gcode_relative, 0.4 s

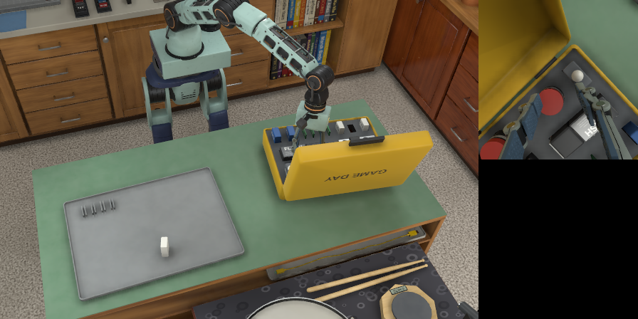R 670 227 1032, 15 -10 -98, -60 -80 -1, 57. Base. Camera 1693 -384 2294, -63 24 -74, 33 94 2

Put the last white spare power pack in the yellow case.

G91 G1 X-1.6 Y-94.0 Z7.6 A-0.6 B-1.5 C3.9 S32.9
